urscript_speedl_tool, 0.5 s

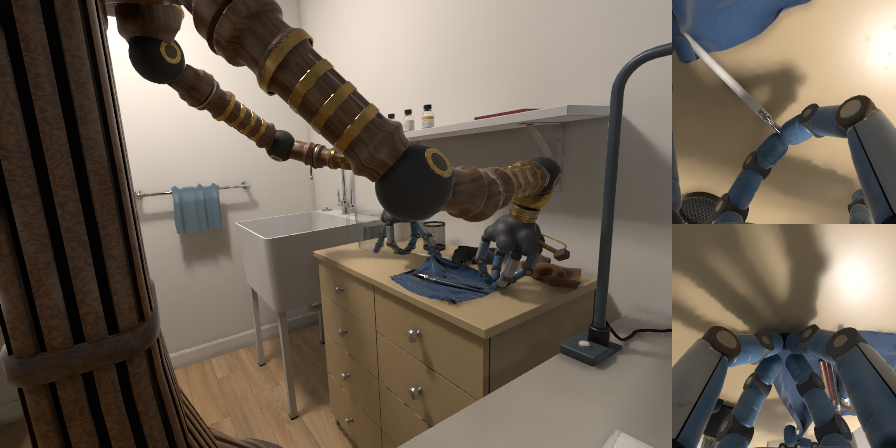R 388 325 821, -17 94 30, -94 -24 23, 11, tips 0 -15 179, 16 0 179, 0 16 179, -16 0 179. L 206 312 1074, 7 99 -7, -77 0 -64, 0, tips 0 10 163, 121 -1 175, 0 -8 162, -131 0 170. Base. Camera 494, -1 18 98, 100 7 0

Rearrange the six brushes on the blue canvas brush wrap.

speedl(in_tool([0.000, 0.000, 0.000, 0.00, 0.00, 0.00]), a=5) # right
rq_move(234) # right
set_thumb([0.000, 0.000, 0.000]) # right
set_index([0.000, 0.000, 0.000]) # right
set_middle([0.000, 0.000, 0.000]) # right
set_ring([0.000, 0.000, 0.000]) # right
speedl(in_tool([-0.029, -0.003, -0.002, 0.00, 0.00, -0.04]), a=5) # left
rq_move(255) # left
set_thumb([0.000, 0.000, 0.000]) # left
set_index([0.000, 0.000, 0.000]) # left
set_middle([0.000, 0.000, 0.000]) # left
set_ring([0.000, 0.000, 0.000]) # left
set_base([0.000, 0.000, 0.000])
